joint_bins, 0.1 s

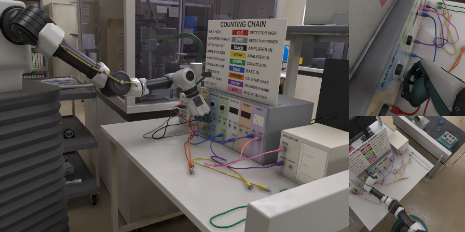R joints 45 22 48 -4 -76 120, 608 -520 890, 59 11 -80, -42 -80 -42, 2, tips 17 34 106, 19 57 108, 7 45 63, -10 43 55, -22 42 51. Torso joints 380. Base. Camera -552 -1111 1266, 80 53 -27, 56 -83 3

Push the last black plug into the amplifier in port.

128 128 128 128 128 128 0 128 129 128 128 127 128 128 128 128 128 128 128 128 128 128 128 128 128 128
